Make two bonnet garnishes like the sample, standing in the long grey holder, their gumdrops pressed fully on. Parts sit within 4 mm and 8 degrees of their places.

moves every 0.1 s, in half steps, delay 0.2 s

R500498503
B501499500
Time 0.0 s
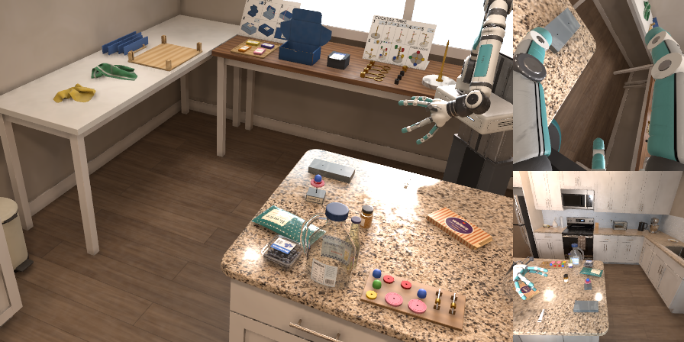C531 R662721730432554550553488584158t500410647i585472647m553573647r447573647l415472647e729614765

B504496500
B507492500
B511488500
B515484500
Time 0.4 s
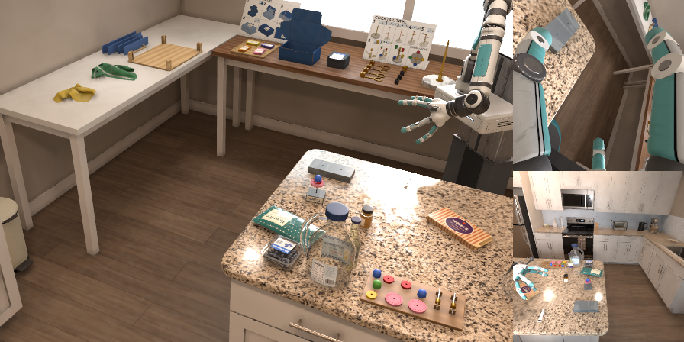C531 R661721730432553550553488584158t500410647i585472647m553573647r447573647l415472647e728614765

B518481500
B521477500
B525473500
B528470500
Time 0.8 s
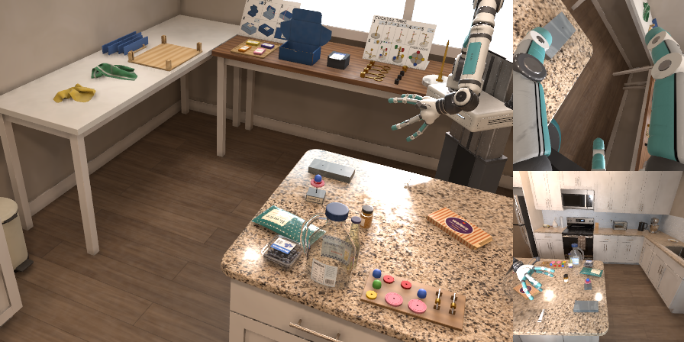C531 R651721735432554550553488584158t500410647i585472647m553573647r447573647l415472647e720614769

B531467500
B534464500
B537461500
B539459500
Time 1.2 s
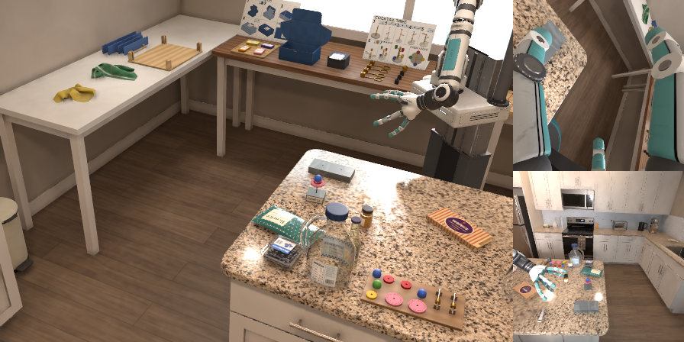C531 R635721743432553550553488584158t500410647i585472647m553573647r447573647l415472647e705614777

B541456500
B543454499
B545452499
B547450500
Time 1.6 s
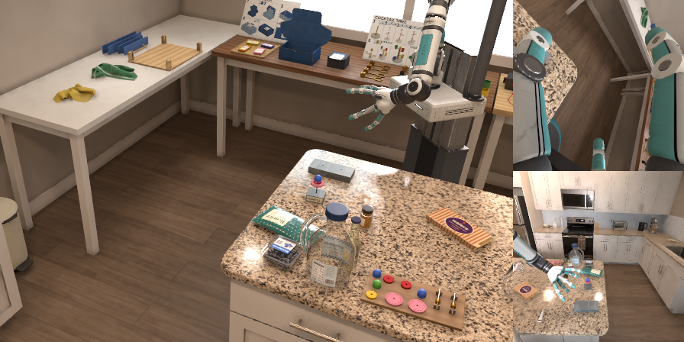C531 R612721754432553550553488584158t500410647i585472647m553573647r447573647l415472647e682614788

B548449500
B549448500
B550447500
B550446500
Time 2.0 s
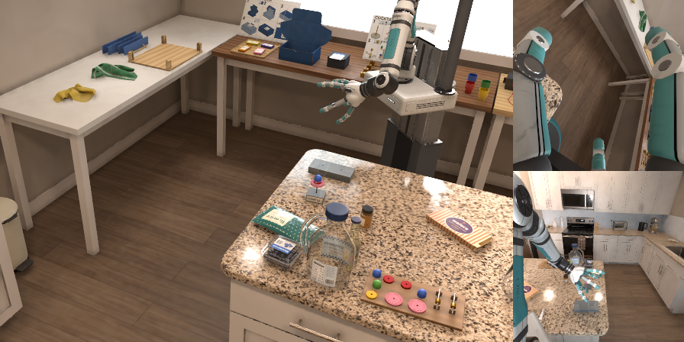C531 R585721767432554550553488584158t500410647i585472647m553573647r447573647l415472647e656614801

B550446500
B551446500
B551446500
B550446500
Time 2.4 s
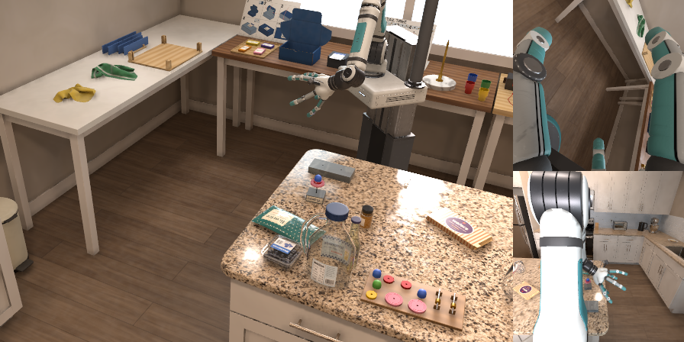C531 R556721782432554550553488584158t500410647i585472647m553573647r447573647l415472647e627614815

B549447499
B548449499
B547451500
B545452500
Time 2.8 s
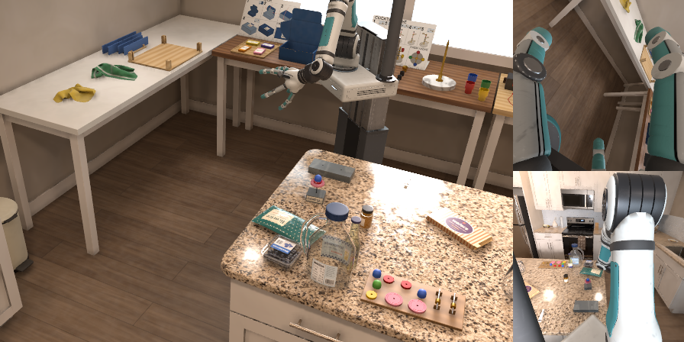C531 R527721796432554550553488584158t500410647i585472647m553573647r447573647l415472647e598614829

B543453500
B541455500
B540458500
B537461500
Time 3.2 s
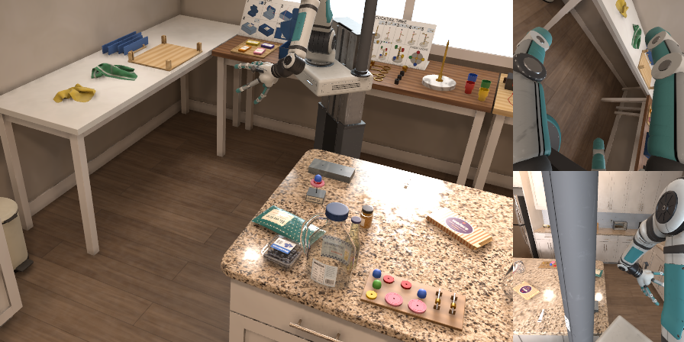C531 R501721809432554550553488584158t500410647i585472647m553573647r447573647l415472647e572614842

B534464500
B531467500
B529469500
B526473500
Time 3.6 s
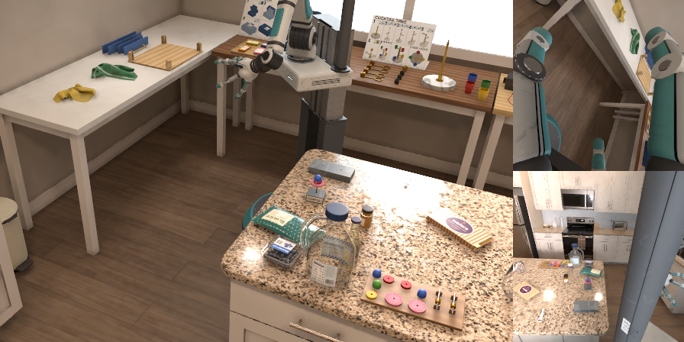C531 R481721819432554550553488584158t500410647i585472647m553573647r447573647l415472647e550614853

B522476500
B518480500
B515484500
B512488500
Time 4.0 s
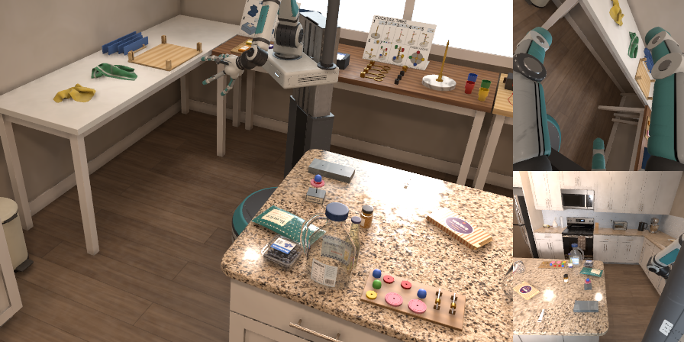C531 R466721826432554550553488584158t500410647i585472647m553573647r447573647l415472647e535614860

B508491500
B504495500
hold
hold
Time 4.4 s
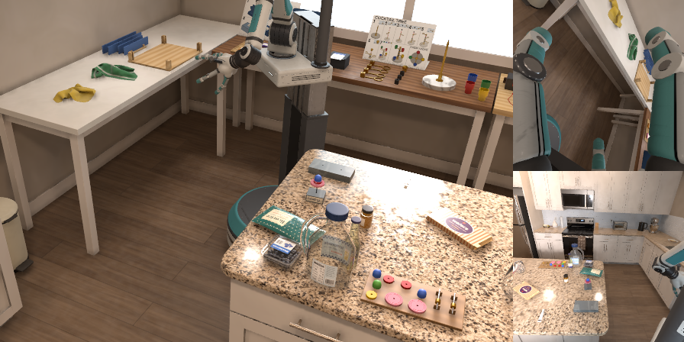C531 R460721829432554550553488584158t500410647i585472647m553573647r447573647l415472647e528614864

hold
hold
hold
hold
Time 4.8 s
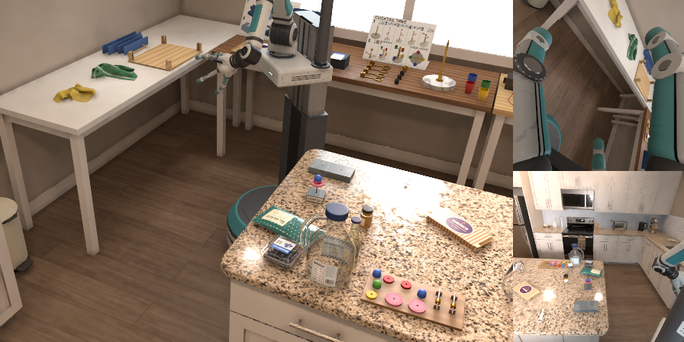C531 R461721829432553550553488584158t500410647i585472647m553573647r447573647l415472647e528614864

B502500501
B504501502
B506501503
B508501504
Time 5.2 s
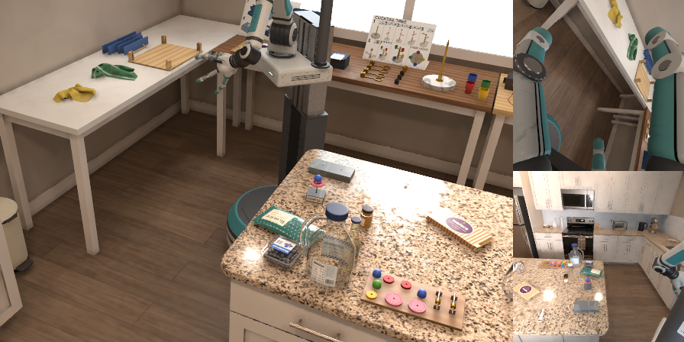C531 R460721829432554550553488584158t500410647i585472647m553573647r447573647l415472647e528614864

B511501505
B513502505
B515503506
B517503508
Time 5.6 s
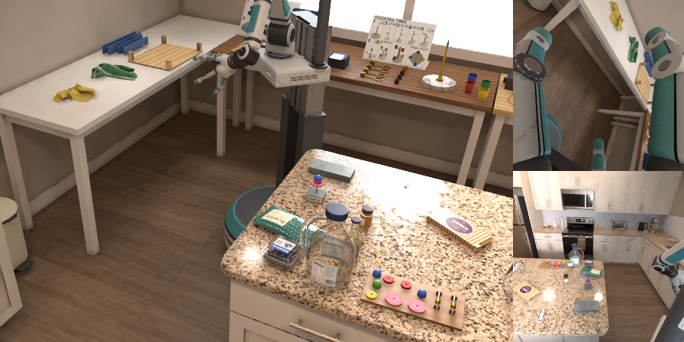C531 R458721825431554549552488585158t500410647i585472647m553573647r447573647l415472647e525614862

B519503509
B521503509
B523503510
B525504512
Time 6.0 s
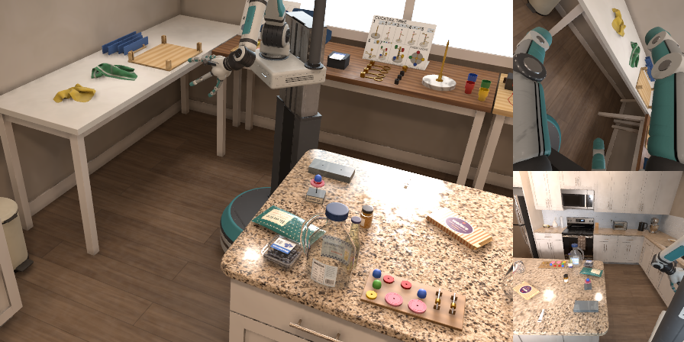C531 R453721819430554548550488586158t500410647i585472647m553573647r447573647l415472647e520614857

B527504512
B529505513
B531505514
B533505515
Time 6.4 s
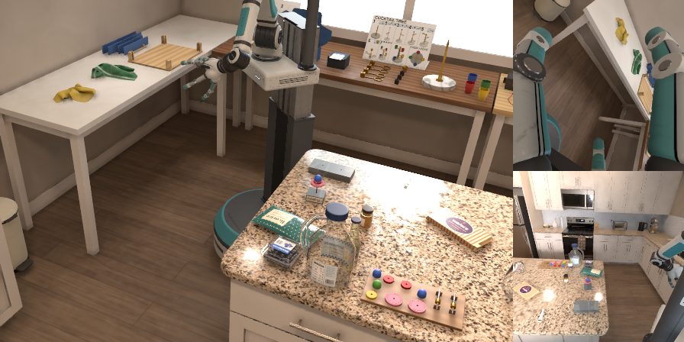C531 R446721810429553545547488588158t500410647i585472647m553573647r447573647l415472647e512614851

B535505515
B536506516
B538506517
B540506518
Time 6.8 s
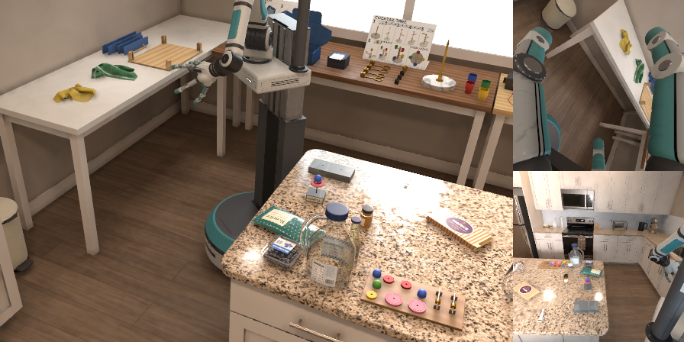C531 R438721798427554542543488590158t500410647i585472647m553573647r447573647l415472647e502614842

B541507519
B543507520
B544507520
B546508521
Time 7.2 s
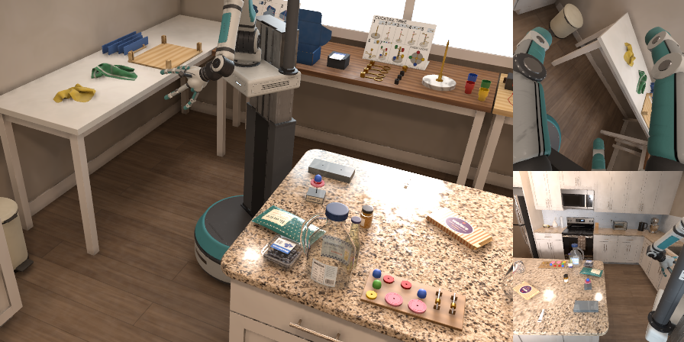C531 R428721782424554538537488592158t500410647i585472647m553573647r447573647l415472647e490614830

B547508521
B549508522
B550508522
B551508523
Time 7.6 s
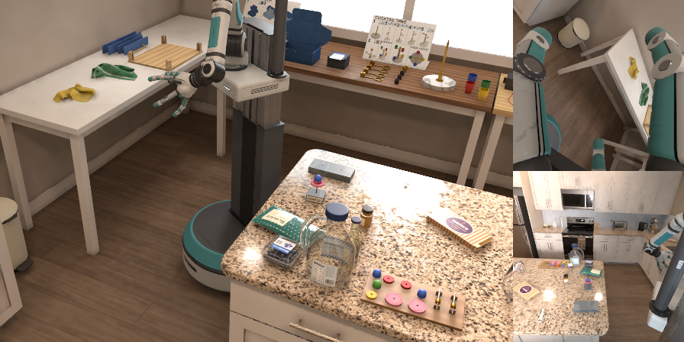C531 R419721764422554533532488594158t500410647i585472647m553573647r447573647l415472647e478614816

B552509524
B553509524
B554509524
B555509525
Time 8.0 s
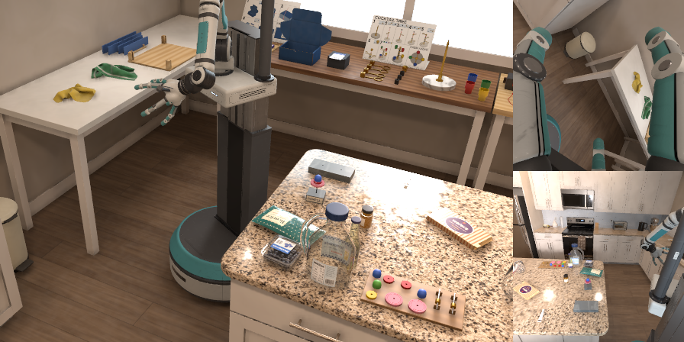C531 R409721743420554527525488596158t500410647i585472647m553573647r447573647l415472647e464614799

B555509525
B556510526
B557510526
B558510526
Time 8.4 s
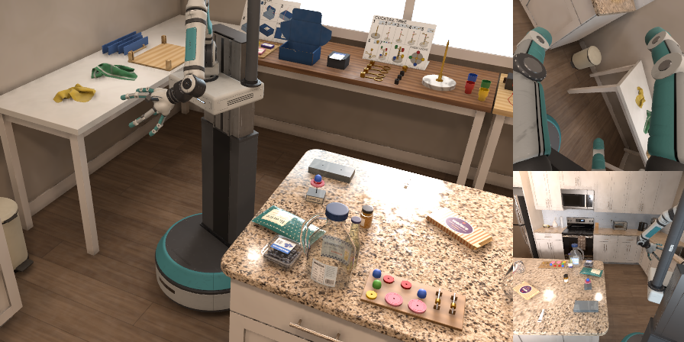C531 R401721720418554521517488598158t500410647i585472647m553573647r447573647l415472647e452614780

B558510526
B559510527
B559510527
B560510527
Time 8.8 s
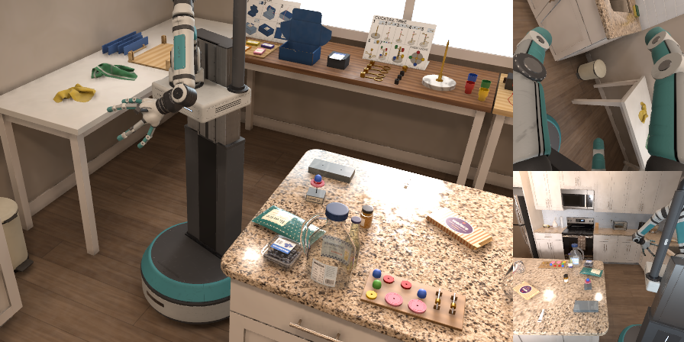C531 R394721695417554514509488599158t500410647i585472647m553573647r447573647l415472647e440614759

B560510527
B560510527
B559510527
B559510527
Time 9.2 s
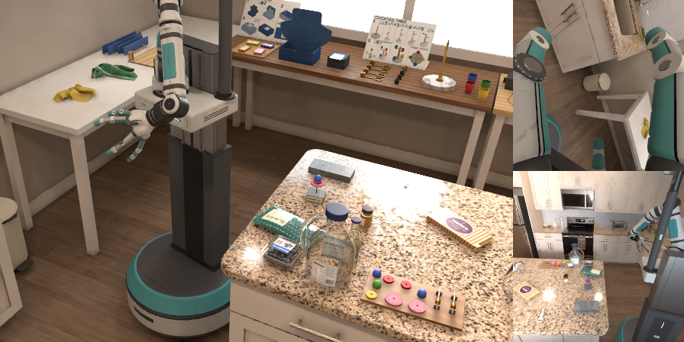C531 R389721668416554508501488599158t500410647i585472647m553573647r447573647l415472647e430614736

B560510527
B560510527
B559510526
B558510526
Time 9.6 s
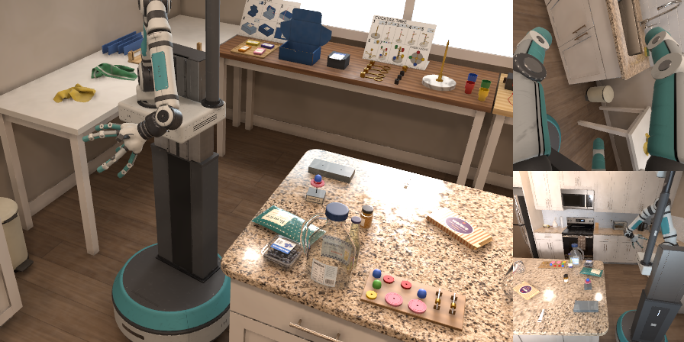C531 R387721642416554501493488599158t500410647i585472647m553573647r447573647l415472647e421614713

B558510527
B558510527
B558509526
B557509525
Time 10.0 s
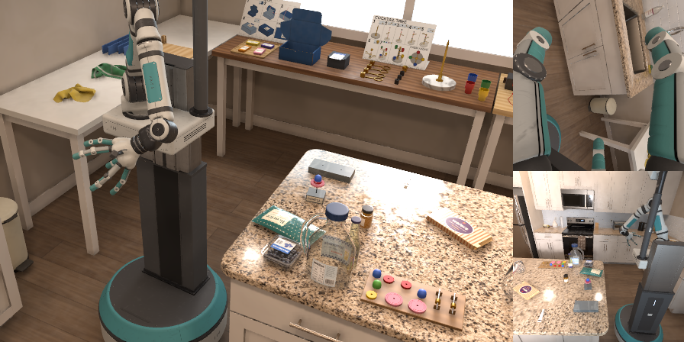C531 R386721616416554494485488598158t500410647i585472647m553573647r447573647l415472647e415614689

B556509525
B555510525
B554509525
B553509524
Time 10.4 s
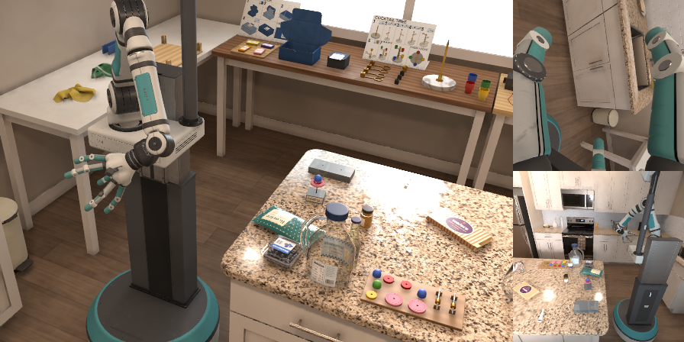C531 R387721590417554487477488597158t500410647i585472647m553573647r447573647l415472647e410614666

B552509523
B551509523
B550508523
B549508522
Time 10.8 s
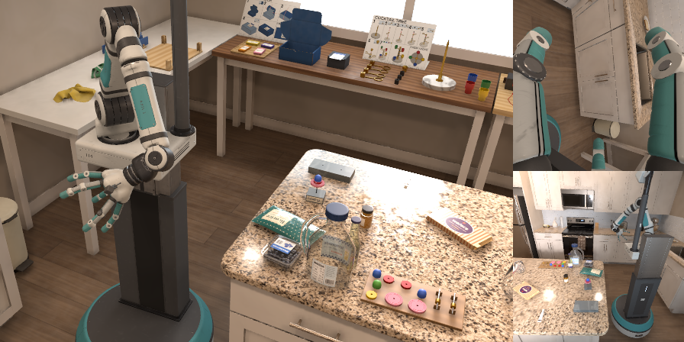C531 R391721567418554481471488595158t500410647i585472647m553573647r447573647l415472647e408614644

B547507521
B546507521
B545507520
B543507519
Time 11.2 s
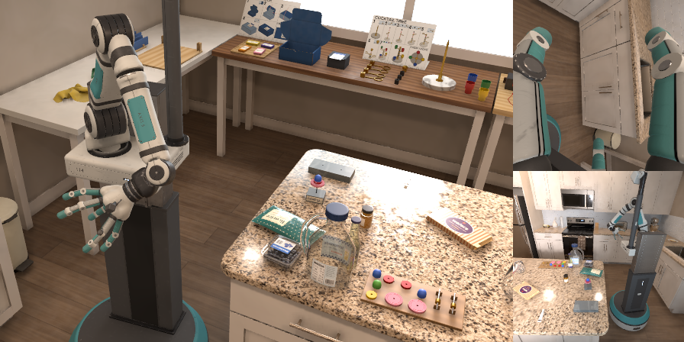C531 R395721546419554476464488593158t500410647i585472647m553573647r447573647l415472647e407614623

B541507519
B540507519
B539506517
B537506516
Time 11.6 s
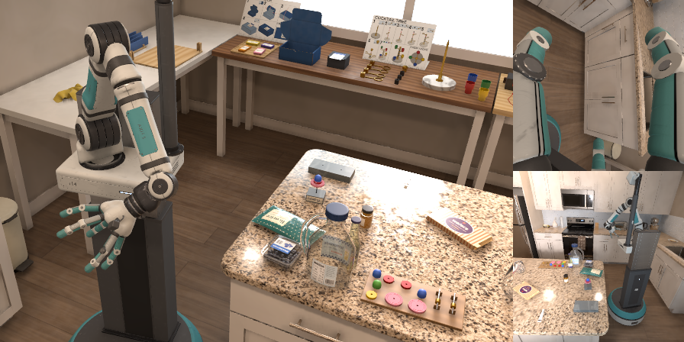C531 R400721527421554471459488590158t500410647i585472647m553573647r447573647l415472647e408614605

B535506516
B533505515
B531505514
B529505513
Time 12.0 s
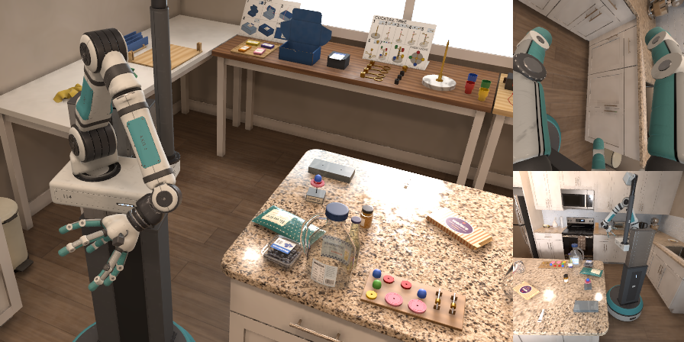C531 R405721512422554467454488588158t500410647i585472647m553573647r447573647l415472647e409614589

B527504513
B525504512
B524504510
B522503509
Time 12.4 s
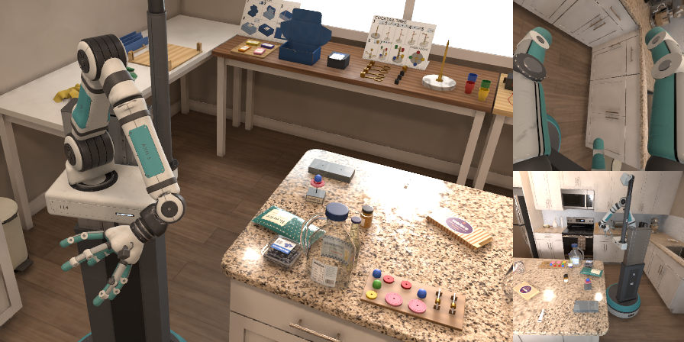C531 R410721500424554464451488586158t500410647i585472647m553573647r447573647l415472647e411614577

B519502509
B517502508
B515503507
B513502506
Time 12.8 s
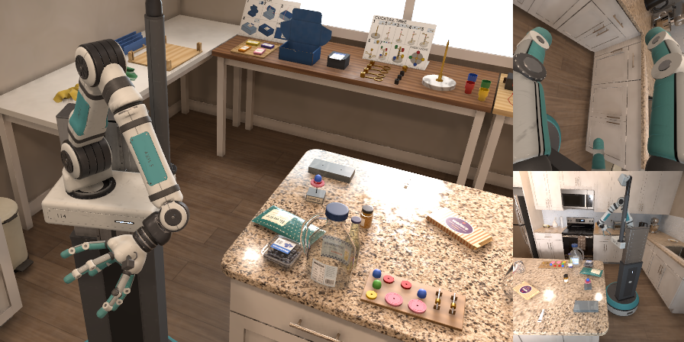C531 R414721491425554462448488585158t500410647i585472647m553573647r447573647l415472647e412614568

B511502505
B509501504
B507501503
B504501502
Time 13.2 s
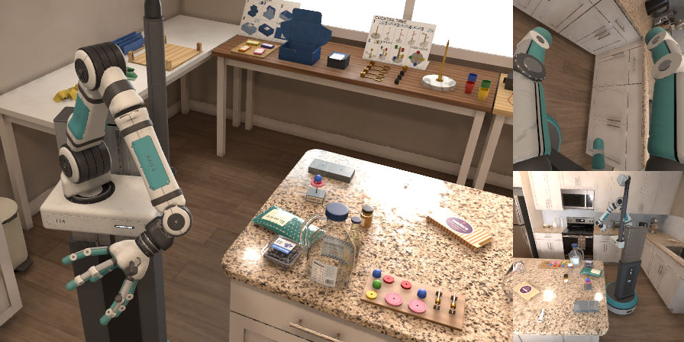C531 R416721486425554461447488584158t500410647i585472647m553573647r447573647l415472647e413614563

B502500501
hold
hold
hold
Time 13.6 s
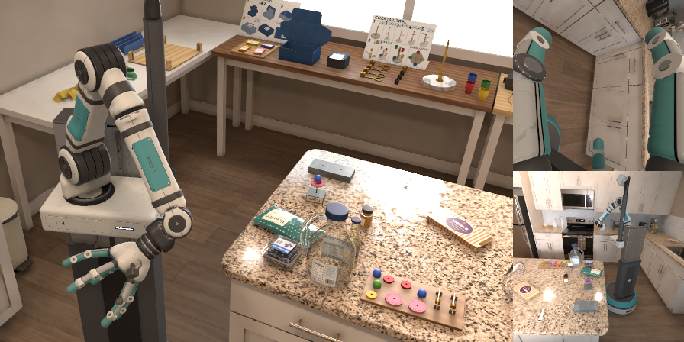C531 R417721485426554460447488584158t500410647i585472647m553573647r447573647l415472647e414614561

hold
Rt500499498i500500499m500500499r500500499l500500499
Rt500511503i486505504m492488504r508488504l514505504
Rt500523507m491488505r509488505
Rt500523506i486505504m491488504r509488504l514505504
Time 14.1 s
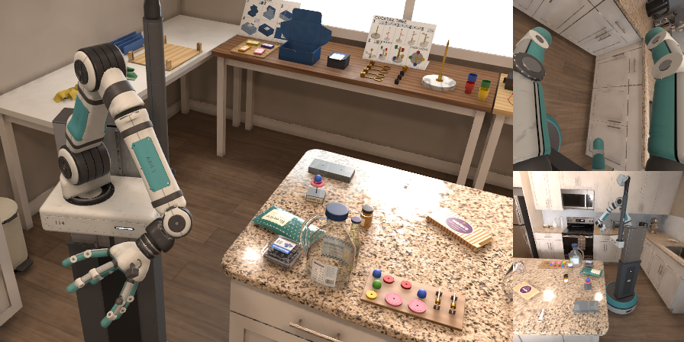C531 R417721485426554460447488584158t500410646i585472647m552572647r448572647l415472647e414614561

Rt500524504i486505503m491488503r509488503l514505503
Rt500529500i486505502m491488502r509488502l514505502
Rt500529498i486504502m491488502r509488502l514504502
Rt500529494i486504501m491488501r509488501l514504501
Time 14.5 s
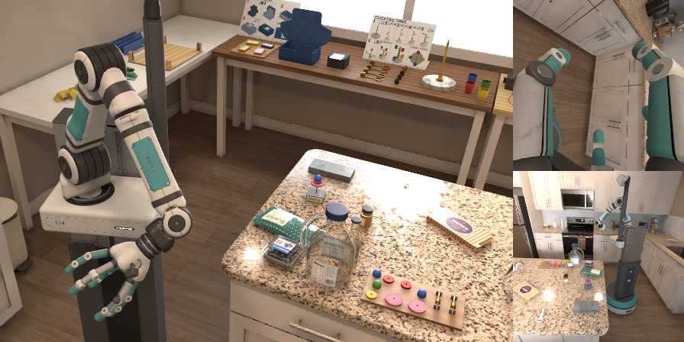C531 R417721485426554460447488584120t500438653i568478651m542557651r458557651l432478651e414614561

Rt500528491i486504500m491488500r509488500l514504500
Rt500527488i486505499m491488499r509488499l514505499
Rt500524487i486505499m491488499r509488499l514505499
Rt500520488i486505498m492489498r509488498l514505498
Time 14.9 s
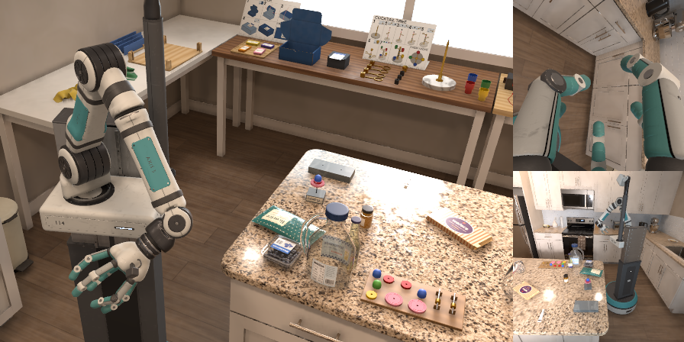C531 R417721485426554460447488584072t500475646i551483652m531543653r469543653l449483652e414614561

Rt500516490i486504497m494491497r508488497l514504497
Rt500514492i487504497m496493498r508488497l513504497
R497498503t500513492i489503498m496495498r508489497l511503498
R494496505t500514487i490503498m496495497r506492497l510503498
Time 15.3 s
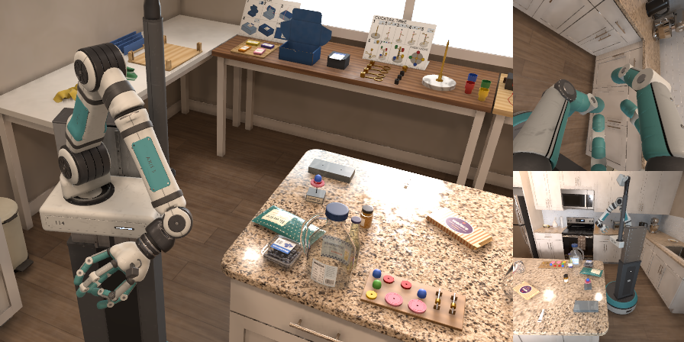C531 R417721485426554460447488584034t500500632i535489650m522531650r479529650l465489650e414614561

Rt500515482i491503498l509503498
Rt500514484i492503498l508503498
Rt500512483
Rt500508487
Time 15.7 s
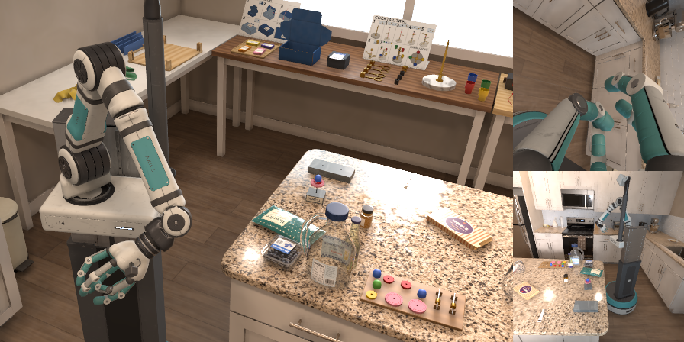C531 R416721485426554460447488584033t500517616i524492648m518525647r485520647l476492648e413614561

B501500502
Rt500502494 B503500506
B507500513
B511499521
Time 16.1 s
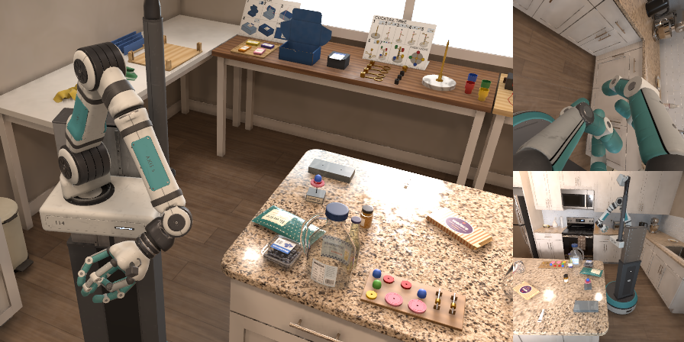C531 R417721485426554460446488583039t500527602i520494647m518525647r485520647l480494647e413614561

R498500499 B516499528
Rt500500501 B519499535
B522500541
B525500547
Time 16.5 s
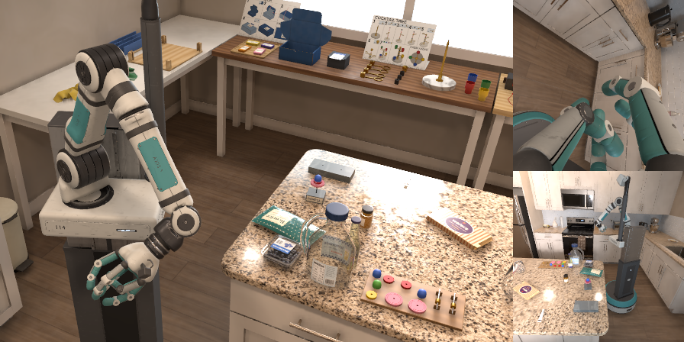C531 R424721482429554455440488579040t500528599i520494647m518525647r485520647l480494647e415614558

B529500553
B531499559
B534499564
B536500568
